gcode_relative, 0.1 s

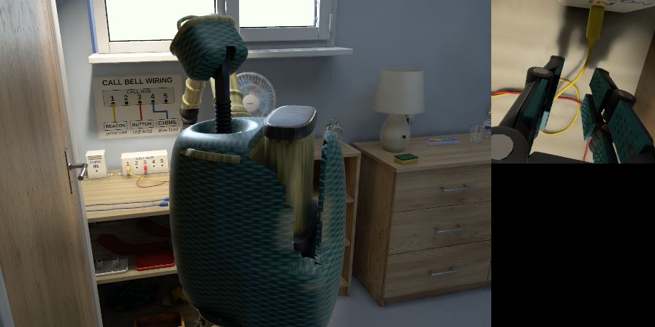R 463 -760 87, 4 -1 -100, -95 -30 -3, 30. Base. Camera -283 1027 707, 24 -92 -32, -97 -25 -1

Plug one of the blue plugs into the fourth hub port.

G91 G1 X-1.1 Y26.9 Z4.3 A0.1 B-1.5 C-6.8 S37.0
